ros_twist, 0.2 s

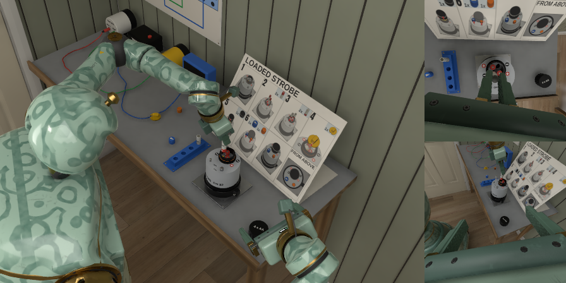R 459 -114 326, 4 85 -53, 96 12 26, 110. L 511 260 198, 32 5 -94, 13 -99 -1, 12. Base. Camera 127 -622 1186, 25 64 -72, 94 -35 1

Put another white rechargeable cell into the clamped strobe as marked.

right_twist: {linear: {x: 0.000, y: 0.000, z: 0.000}, angular: {x: 0.00, y: 0.00, z: 0.00}}
right_gripper: {position: 0.110}
left_twist: {linear: {x: -0.003, y: 0.002, z: -0.035}, angular: {x: -0.06, y: -0.03, z: 0.00}}
left_gripper: {position: 0.006}
cmd_vel: {linear: {x: 0.000, y: 0.000}, angular: {z: 0.00}}
